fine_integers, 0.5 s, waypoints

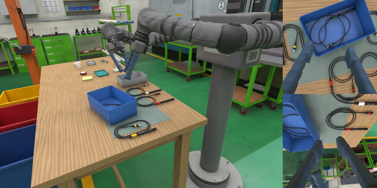R 583 -236 188, -7 57 -82, -99 -16 -2, 30. L 640 -62 222, 37 -19 -91, -37 -93 5, 70. Camera 956 670 487, -42 -80 -43, -87 49 -5
58273,-23561,18780,-20282,17232,6242,2966,63991,-6208,22179,29039,-5415,6113,7007

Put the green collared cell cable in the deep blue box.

57261,-23576,19386,-20290,17193,6440,4000,64017,-6220,22149,29051,-5412,6115,7007
